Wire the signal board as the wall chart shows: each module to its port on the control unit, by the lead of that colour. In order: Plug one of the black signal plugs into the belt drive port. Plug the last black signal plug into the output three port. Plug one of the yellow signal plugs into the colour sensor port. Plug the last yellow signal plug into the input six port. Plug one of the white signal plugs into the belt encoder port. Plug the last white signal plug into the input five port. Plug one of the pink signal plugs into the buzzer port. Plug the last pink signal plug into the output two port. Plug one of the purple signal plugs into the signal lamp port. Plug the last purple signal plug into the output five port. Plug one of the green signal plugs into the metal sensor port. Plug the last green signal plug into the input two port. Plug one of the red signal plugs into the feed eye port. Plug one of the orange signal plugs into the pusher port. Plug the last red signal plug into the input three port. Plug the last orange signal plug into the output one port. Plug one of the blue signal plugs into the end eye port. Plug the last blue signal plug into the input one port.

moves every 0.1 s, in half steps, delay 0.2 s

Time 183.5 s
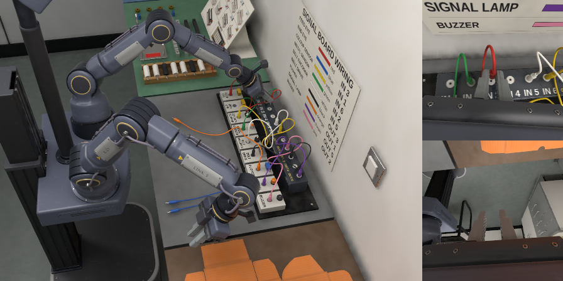C547 R497771407445582488521500402022e463694445 L571803585570571505506500400011e466716578

L496500501
hold
hold
L498508500
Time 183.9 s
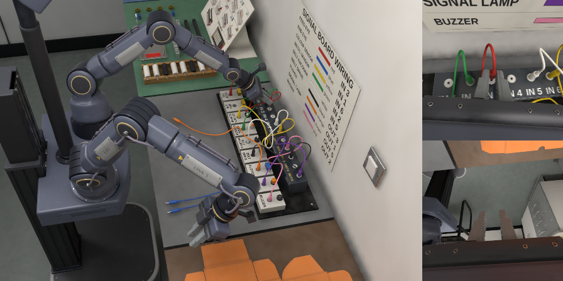C547 R497771407445582488521500402022e463694445 L571804585571570505507500400011e466716578

L498516502
L498520502
L498516502
L498510502
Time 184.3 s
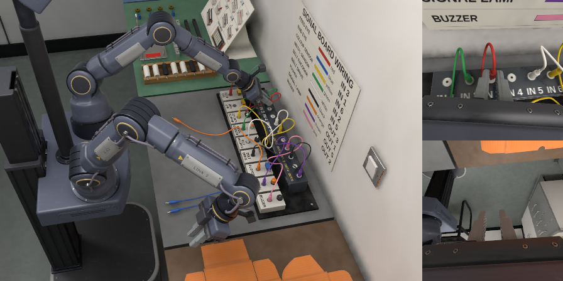C547 R497771407445582488521500402022e463694445 L571806585571570505507500400011e467717578

hold
hold
L498510500
L498518500
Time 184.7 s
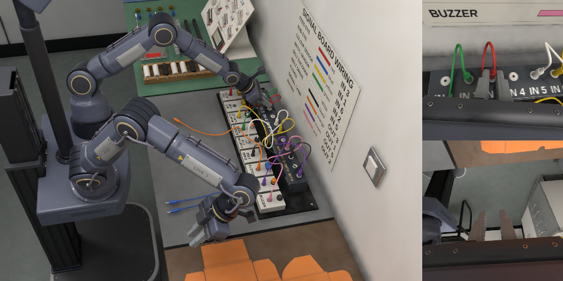C547 R497771407445582488521500402022e463694445 L571808585571570505507500400011e467718578

L498522500
L498522500
hold
hold
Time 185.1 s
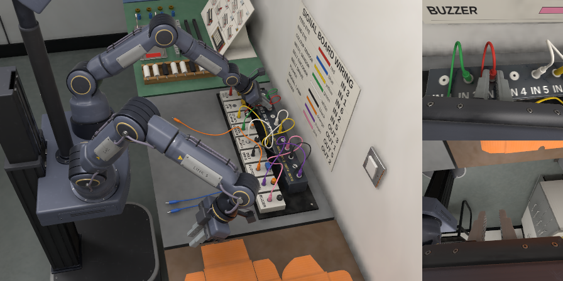C547 R497771407445583488521500402022e463694445 L571810585572570505507500400011e468719578

L496504501
L496496501
hold
hold
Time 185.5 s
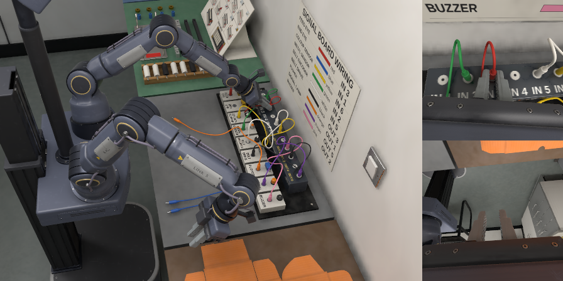C547 R497771407445582488521500402022e463695445 L571811585572570505507500400011e468720578

hold
hold
L496496499500500502514
L496496499500500502511
hold
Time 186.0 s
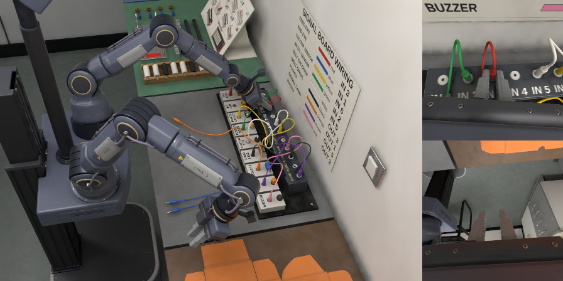C547 R497771407445582488521500402022e463694445 L571811585571570505507500400011e468720578

hold
hold
hold
L494492501502502502500
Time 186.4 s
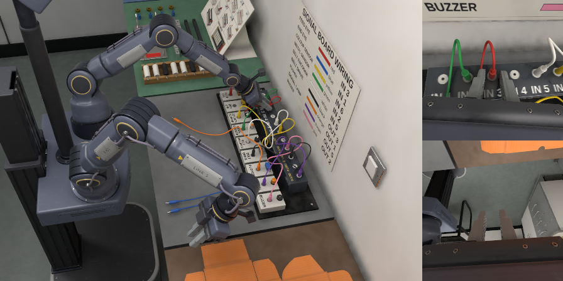C547 R497771407445582488521500402022e463694445 L571810585570571505507500400025e468719578

L482484500504504509500
L465472499506508518500
L449466497508510528500
L440464495509512533500
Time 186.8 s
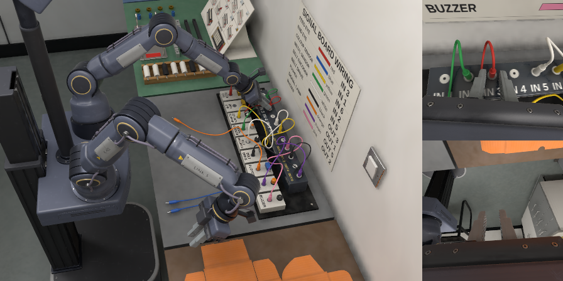C547 R497771407445582488521500402022e463694445 L568808585567574505505502400022e466716578

L434468492509512535500
L430474491511512535500
L429478489510514537500
L427486488510514537500
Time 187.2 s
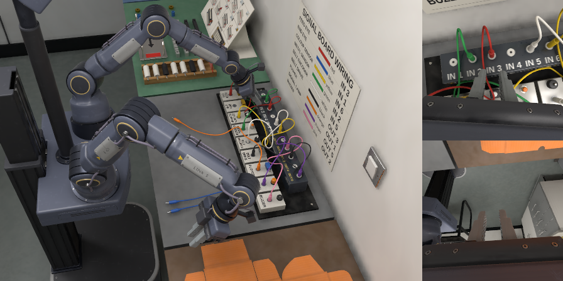C547 R497771407445582488521500402022e463694445 L558802584551586505496508400022e461709577

L429490489511512535500
L427496486511512535500
L429498487511512535500
L429502487511512535500
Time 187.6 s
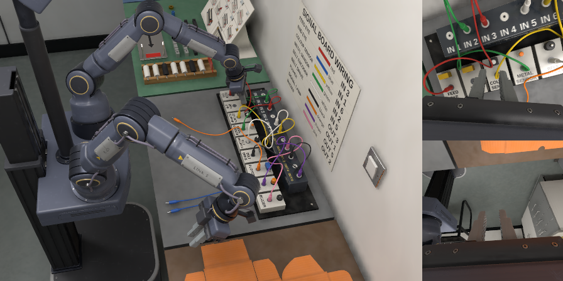C547 R497771407445582488521500402022e463694445 L541799581525596509482514403022e457704574

L429506487511512535500
L429510487511512535500
L429512487511512535500
L433514488509512535500
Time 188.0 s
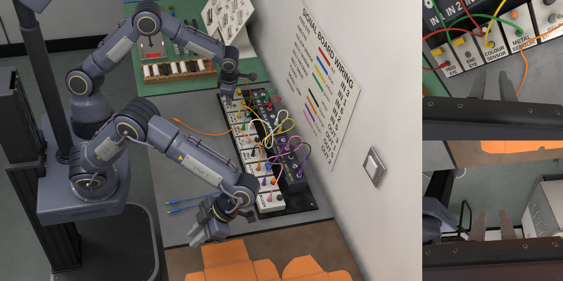C547 R497771407445582488521500402022e463694445 L528799578504599514471515405022e457703571

L433516488511512535500
L433518490511512535500
L431520489511514535500
L432524492511514535500
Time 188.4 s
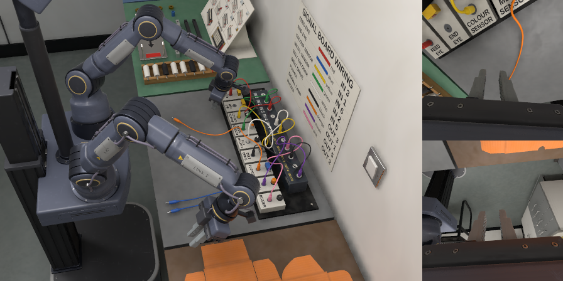C547 R497771407445582488521500402022e463694445 L514802575481595523459513410022e458705567

L436526492511512535500
L438530495509512535500
L441532500509512535500
L448530503510510531500
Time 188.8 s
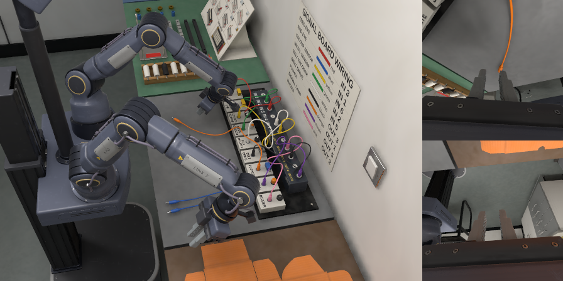C547 R497771407445582488521500402022e463694445 L500808573460585533447508415022e462709561

L464524507508508522500
L476516507503504513500
L487508505501502506500
hold
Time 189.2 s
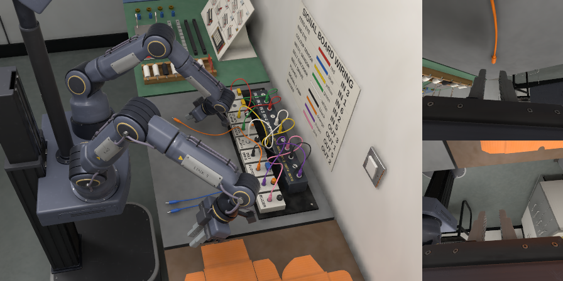C547 R497771407445582488521500402022e463694445 L489814573445572542440501420022e467716557

hold
L500498500
L492502507
L476512517
L461526530500498498500e499496506
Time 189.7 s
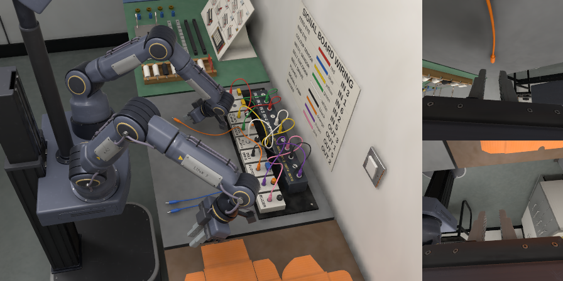C547 R497771407445582488521500402022e463694445 L488815573443570543439500421022e468717557

L451544539500496498500
L456550534
L471548522
L486536509
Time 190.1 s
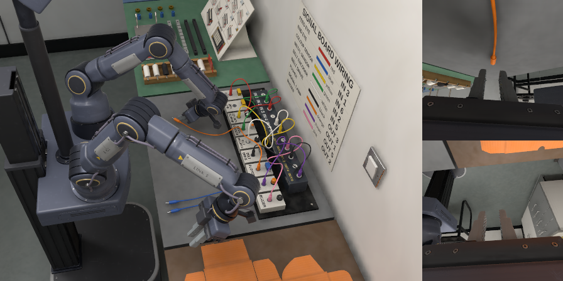C547 R497771407445582488521500402022e463694445 L481821579443571542440500420022e467716559

L493520503
L498508502
hold
hold
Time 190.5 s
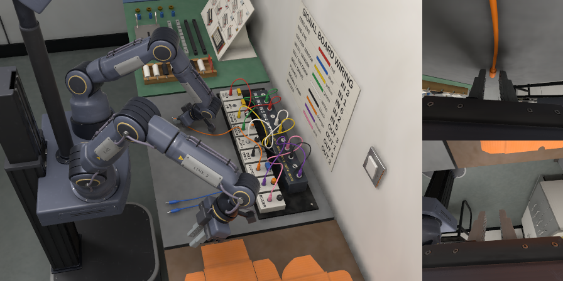C547 R497771407445582488521500402022e463694445 L477829582443571542441500420022e470720559

L498500502500500500478
hold
hold
hold
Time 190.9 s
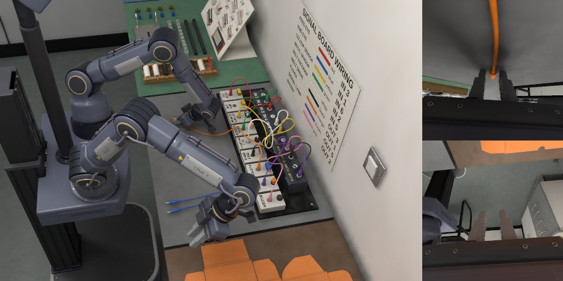C547 R497771407445582488521500402022e463694445 L477829582443571542441500420014e470720559

hold
hold
L510478500495498493500
L527454498493496484500
L549434492491494478500
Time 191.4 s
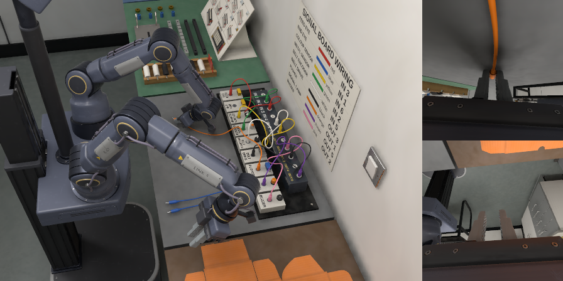C547 R497771407445582488521500402022e463694445 L477829582443571542441500420011e470720559

L567426484487494473500
L580426478486494468500
L587430474484492468500
L595434469485492466500
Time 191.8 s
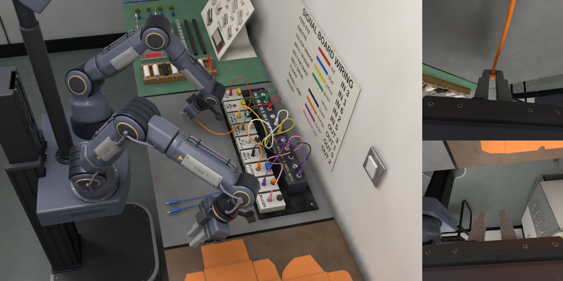C547 R497771407445582488521500402022e463694445 L488817580454581535444503417011e463710564

L595442467485492466500
L600444464485492464500
L602446465483490464500
L600450462483492464500
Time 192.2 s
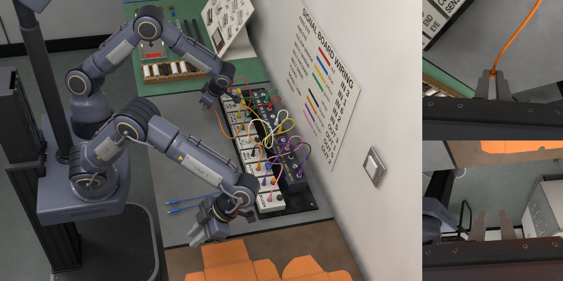C547 R497771407445582488521500402022e463694445 L508803573473594523450507414011e458704567

L603454461483492464500
L601458460485492464500
L596462463485492466500
L596466461485490466500
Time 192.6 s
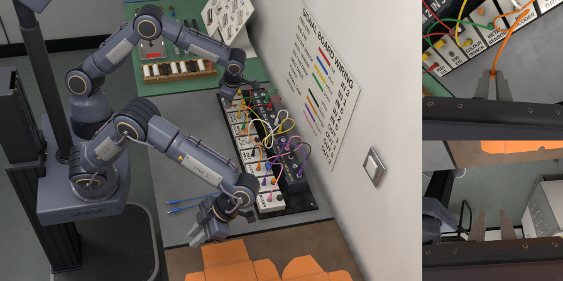C547 R497771407445582488521500402022e463694445 L530792564498599510458509410011e458705567

L601470460485490464500
L605474457484492462500
L603482457484494462500
L601496456484492462500
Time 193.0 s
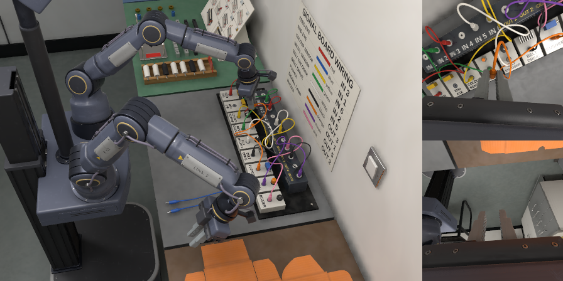C547 R497771407445583488521500402022e463694445 L552784556523597501467508406011e463709566

L595514457485492464500
L575546465485494464500
L551574474485494464500
L521582488486496468500
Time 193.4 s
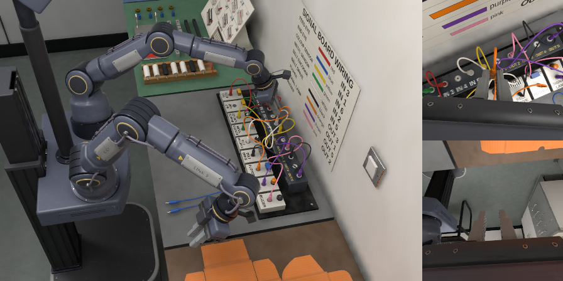C547 R497771407445583488521500402022e463694445 L574783546548588492474505404011e469719563

L501576496489496475500
L492556500493498484500
L489534502496498491500
hold
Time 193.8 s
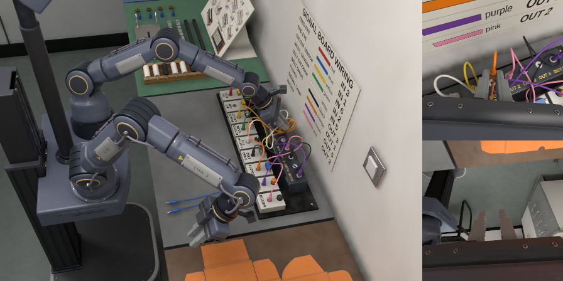C547 R497771407445582488521500402022e463694445 L581799542567573486478501402011e472723563

L496504501
hold
hold
L498488502500498500500
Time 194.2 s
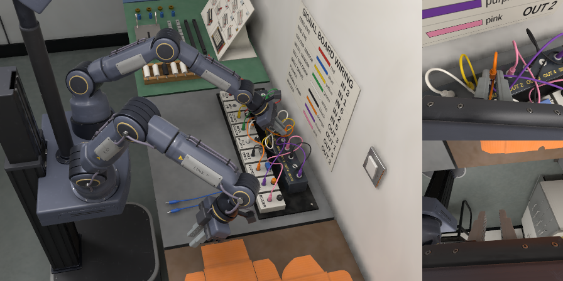C547 R497771407445582488521500402022e463694445 L580803542570570485479500402011e472724564

L498476502500494500500
L500464500500488500500
L500456500500480500500
L504452499500476500500
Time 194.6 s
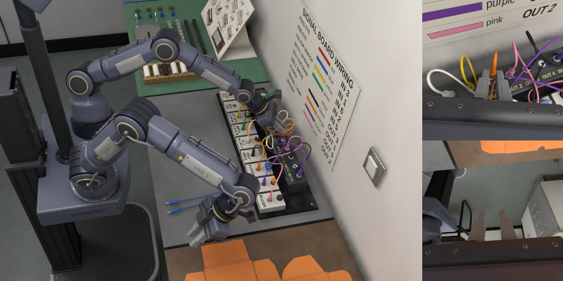C547 R497771407445582488521500402022e463694445 L581801542570570487481500402011e471722562

L509458498500476500500
L513484497500476500500
L515510495500476500500
L511530494500480500500
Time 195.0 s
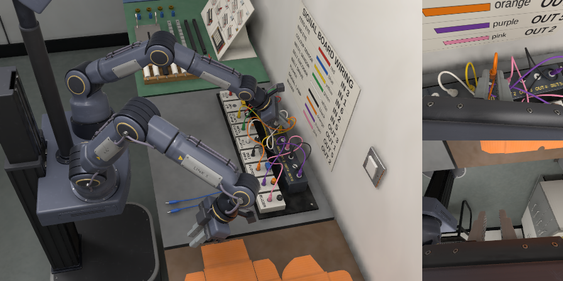C547 R497771407445582488521500402022e463694445 L582792542571571498497500400011e469720552

L505540497500486500500
L500544500
L500542502500498498500
L499534504
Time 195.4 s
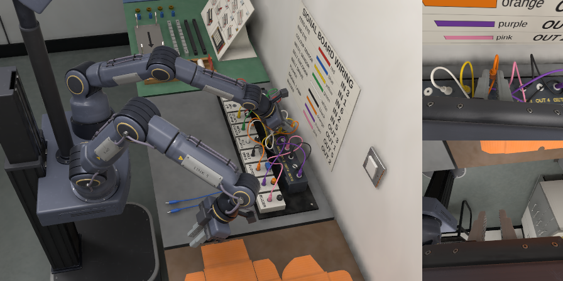C547 R497771407445582488521500402022e463694445 L585799540570571508512500401011e471729542

L500518502
L498506502
L496500501
hold
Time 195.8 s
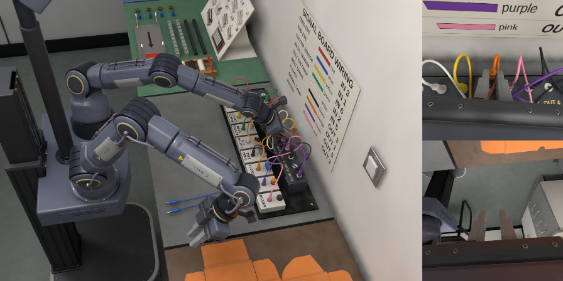C547 R497771407445582488521500402022e463694445 L585805541570571509512500401011e472732541

hold
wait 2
L498504502
L498510502
hold
